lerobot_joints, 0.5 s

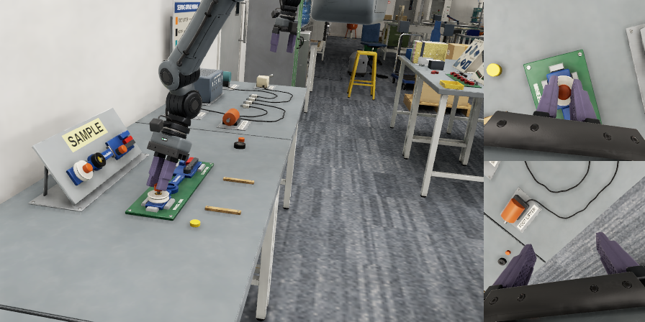R joints -16 107 1 130 -63 1 -24, 339 -409 306, 8 3 -100, -38 -92 -6, 94. L joints 65 78 -119 98 -39 -37 4, 295 588 64, 9 42 -90, 98 -21 0, 22. Torso joints 566. Base. Camera -288 1481 508, 36 -87 -33, -92 -40 6
{"right_j1.pos": -15.7, "right_j2.pos": 107.2, "right_j3.pos": 1.1, "right_j4.pos": 130.0, "right_j5.pos": -63.1, "right_j6.pos": 1.3, "right_j7.pos": -24.4, "right_grip.pos": 100, "left_j1.pos": 65.3, "left_j2.pos": 78.4, "left_j3.pos": -119.0, "left_j4.pos": 98.0, "left_j5.pos": -39.1, "left_j6.pos": -36.8, "left_j7.pos": 4.3, "left_grip.pos": 23, "t1.pos": 565.7, "forward.pos": 0.0, "left.pos": 0.0, "turn_left.pos": 0.0}

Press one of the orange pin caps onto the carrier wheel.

{"right_j1.pos": -15.2, "right_j2.pos": 107.1, "right_j3.pos": 0.7, "right_j4.pos": 130.0, "right_j5.pos": -63.3, "right_j6.pos": 1.3, "right_j7.pos": -24.5, "right_grip.pos": 100, "left_j1.pos": 63.2, "left_j2.pos": 76.1, "left_j3.pos": -119.5, "left_j4.pos": 95.7, "left_j5.pos": -36.8, "left_j6.pos": -36.4, "left_j7.pos": 4.6, "left_grip.pos": 0, "t1.pos": 565.6, "forward.pos": 0.0, "left.pos": 0.1, "turn_left.pos": 0.0}
